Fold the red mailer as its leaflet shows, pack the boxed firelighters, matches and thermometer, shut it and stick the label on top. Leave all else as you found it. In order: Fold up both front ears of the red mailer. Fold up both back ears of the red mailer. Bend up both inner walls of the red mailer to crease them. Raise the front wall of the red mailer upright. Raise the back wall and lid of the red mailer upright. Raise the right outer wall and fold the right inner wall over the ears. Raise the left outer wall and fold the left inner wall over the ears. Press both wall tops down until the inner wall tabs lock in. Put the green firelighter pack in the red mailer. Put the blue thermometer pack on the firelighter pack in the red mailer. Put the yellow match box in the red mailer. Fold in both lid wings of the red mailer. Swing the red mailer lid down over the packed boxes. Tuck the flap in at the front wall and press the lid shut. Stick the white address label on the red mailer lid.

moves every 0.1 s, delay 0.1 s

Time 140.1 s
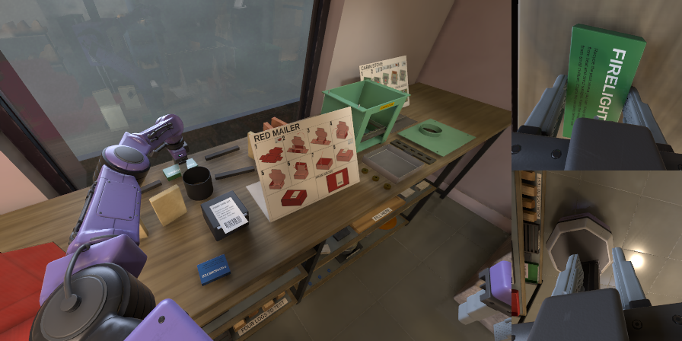C542 R591607275500600500581500441036e622557197 L421655425495600507559509420063e428580340 E536542

hold
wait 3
L501481496
L502461492
L504437487
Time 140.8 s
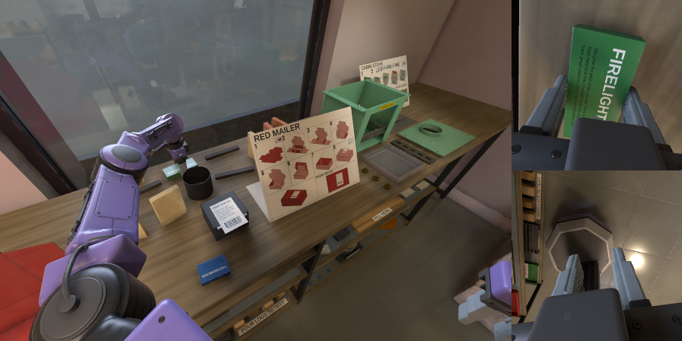C542 R591607275500600500581500441036e622557196 L421651424495600507559509420062e424577338 E536542

L504425483
L505419482500500500497e470478481
L507422481500499500496
L516442476499498500508
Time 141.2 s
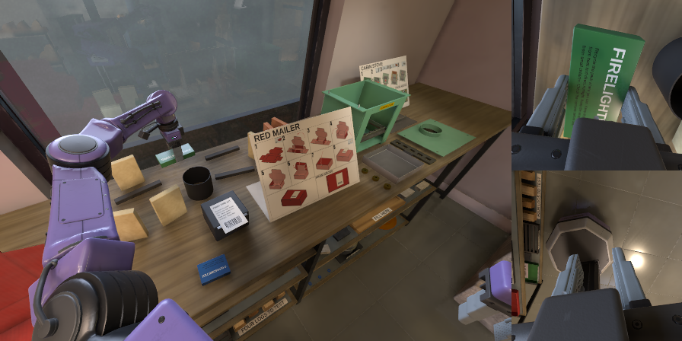C542 R591607275500600500581500441036e622557197 L423626419495600508559509420059e413568332 E536542

L527465467499497499508
L540484456498496499500
L549491449498495499500
L554492444498494499500
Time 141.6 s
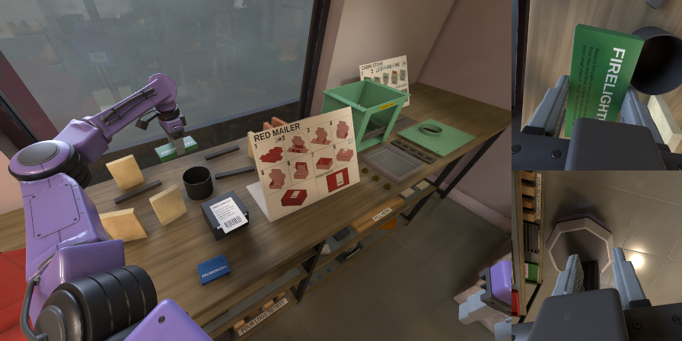C542 R591607275500600500581500441036e622557197 L434616406495600507562508422059e405570325 E536542

L557492442498494498500
L558492440498494498500
L558492440497494498500
L557492440497493499500
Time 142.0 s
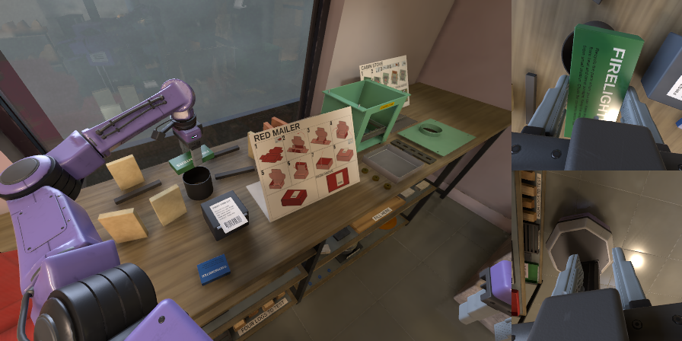C542 R591607275500600500581500441036e622557197 L453614387496600506568506427059e401574322 E536542

L557492440497493499500
L557492440498494498500
L557492440498494498500
L557492440498494498500e515477510
